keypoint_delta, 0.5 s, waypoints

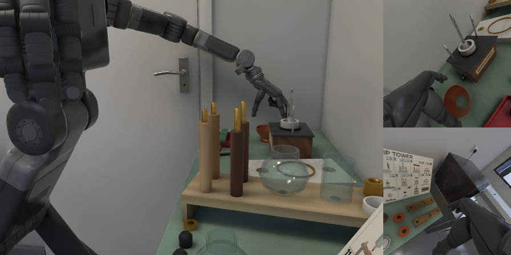R -111 28 279, 0 100 0, 36 0 -93, 96, tips 15 -12 123, 21 106 124, 4 106 125, -13 107 122, -28 104 102. L 277 281 1169, -1 100 -2, -87 0 50, 96, tips 15 12 123, 24 -106 124, 6 -106 125, -10 -40 66, -21 -39 60. Base. Camera 377, -1 26 96, 100 3 0

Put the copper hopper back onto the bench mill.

R500500500 L500539497501500503503500506t500500500i500500499m500500500r500500500l500500500 B500500500
